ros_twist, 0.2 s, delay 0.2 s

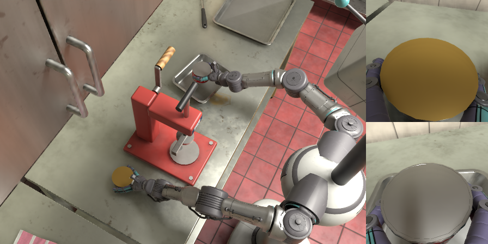R 592 -233 80, 91 -7 -41, -7 -100 0, 67, tips 0 -40 96, 8 38 97, -8 39 97. L 581 291 31, 91 16 -39, 17 -98 0, 83, tips 0 50 96, 8 -49 97, -8 -49 97. Camera 127 614 1403, 26 -41 -88, -83 -56 2

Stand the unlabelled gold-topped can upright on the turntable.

right_twist: {linear: {x: 0.003, y: -0.002, z: 0.001}, angular: {x: 0.00, y: 0.00, z: 0.00}}
right_gripper: {position: 0.052}
right_thumb: {thumb_x: 0.000, thumb_y: 0.000, thumb_z: 0.000}
right_index: {index_x: 0.000, index_y: 0.000, index_z: 0.000}
right_middle: {middle_x: 0.000, middle_y: 0.000, middle_z: 0.000}
left_twist: {linear: {x: 0.000, y: 0.000, z: 0.000}, angular: {x: 0.00, y: 0.00, z: 0.00}}
left_gripper: {position: 0.083}
left_thumb: {thumb_x: 0.000, thumb_y: 0.000, thumb_z: 0.000}
left_index: {index_x: 0.000, index_y: 0.000, index_z: 0.000}
left_middle: {middle_x: 0.000, middle_y: 0.000, middle_z: 0.000}
